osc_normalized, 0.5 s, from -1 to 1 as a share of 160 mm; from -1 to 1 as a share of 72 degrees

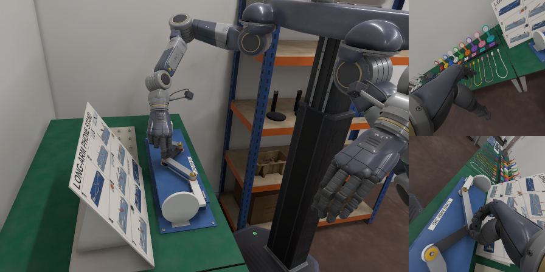R 447 -153 98, 0 0 -100, 33 94 0, 20, tips 15 28 124, 24 62 125, 6 64 125, -10 42 57, -21 41 51. L 337 398 279, 0 0 -100, -100 0 0, 96, tips 15 12 123, 21 -106 124, 4 -106 125, -13 -107 122, -28 -104 102. Base. Camera 781 628 613, -47 -75 -47, -87 50 6

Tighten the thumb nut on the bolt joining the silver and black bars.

[-0.002, 0.006, -0.001, -0.003, 0.007, 0.024, 0.48, -0.016, -0.109, 0.025, 0.006, 0.063, 0.015, 0.002, 0.070, 0.017, 0.008, -0.001, 0.001, 0.000, 0.000, 0.000, 0.000, 0.003, -0.001, 0.000, 0.000, 0.000, -1.00, 0.000, 0.000, 0.000, 0.000, 0.000, 0.000, 0.000, 0.000, 0.000, 0.000, 0.000, 0.000, 0.000, 0.000, 0.000, 0.000, 0.000, 0.000]
